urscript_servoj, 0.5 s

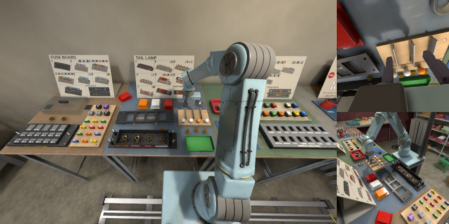R joints 3 32 17 103 -27 55 6, 553 81 79, -1 0 -100, 0 -100 0, 60. Torso joints 471. Base. Camera 18 186 615, 66 1 -76, 2 -100 0
servoj([0.0530, 0.5594, 0.3014, 1.8011, -0.4688, 0.9567, 0.0992])
rq_move(44)
set_torso([0.471])
set_base([0.000, 0.000, 0.0000])

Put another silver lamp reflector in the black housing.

servoj([0.1821, 0.6750, 0.2719, 1.5926, -0.5014, 1.0622, -0.1180])
